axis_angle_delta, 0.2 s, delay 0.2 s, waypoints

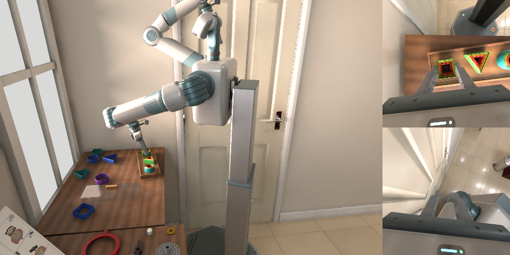R 107 -315 735, -32 -26 -91, -63 77 0, 41. L 532 -94 52, -25 -17 -95, -58 82 1, 53. Base. Camera -245 1166 807, 31 -87 -38, -94 -33 -2

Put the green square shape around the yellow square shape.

right position: 0.0 0.0 0.0
left position: 0.0 0.0 -0.8; rotation: -0.56 -0.40 0.73 0.9; gripper: 6.3
base: 0.0 0.0 -0.1
